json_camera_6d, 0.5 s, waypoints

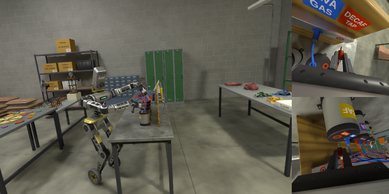R -34 127 1977, 56 30 77, -79 -7 61, 15. L 39 29 1968, 54 83 -15, -7 -13 -99, 15. Base. Camera 1500, -7 -97 -21
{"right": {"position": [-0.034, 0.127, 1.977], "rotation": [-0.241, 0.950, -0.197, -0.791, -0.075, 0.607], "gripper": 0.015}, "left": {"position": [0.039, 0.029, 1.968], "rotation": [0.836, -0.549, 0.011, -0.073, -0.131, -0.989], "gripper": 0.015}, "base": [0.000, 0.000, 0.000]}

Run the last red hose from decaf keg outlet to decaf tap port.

{"right": {"position": [-0.020, 0.125, 1.996], "rotation": [-0.240, 0.950, -0.198, -0.790, -0.073, 0.609], "gripper": 0.000}, "left": {"position": [0.052, 0.062, 1.975], "rotation": [0.835, -0.551, 0.011, -0.073, -0.131, -0.989], "gripper": 0.000}, "base": [0.000, 0.000, 0.000]}
